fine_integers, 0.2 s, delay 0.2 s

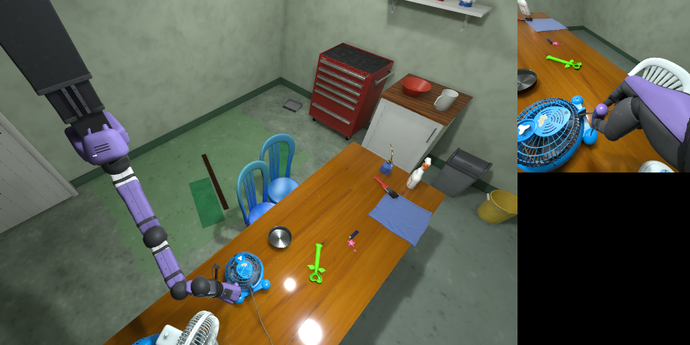R 642 112 1009, -24 33 -91, 90 42 -8, 2, tips 15 30 122, 16 62 122, 7 32 70, -8 28 65, -17 31 56. Base. Camera 967 -40 2238, -48 44 -76, 68 73 0
64232,11203,100945,-14971,-23011,-2119,216,1548,2997,12177,1583,6189,12217,664,3237,6974,-808,2849,6463,-1682,3114,5621,0,0,0

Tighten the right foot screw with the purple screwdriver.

64129,11175,100001,-14824,-23293,-2359,0,2148,6897,9977,2366,2386,10326,660,3171,7031,-825,2859,6340,-1640,3112,5698,0,0,0
